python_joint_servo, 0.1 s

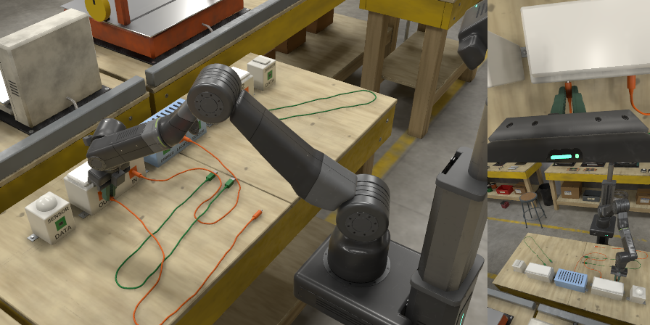R joints -24 58 58 -8 51 28, 731 205 922, 24 0 -97, 0 -100 0, 11. Torso joints 488. Base. Camera -352 974 1987, 49 -63 -61, -80 -60 -2
arm.servo_j([-0.422, 1.019, 1.011, -0.133, 0.890, 0.493])
arm.gripper.move(0.011)
torso.move(0.488)
base.move(0.000, 0.000, 0.000)

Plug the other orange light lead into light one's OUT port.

arm.servo_j([-0.416, 1.038, 0.975, -0.134, 0.896, 0.487])
arm.gripper.move(0.000)
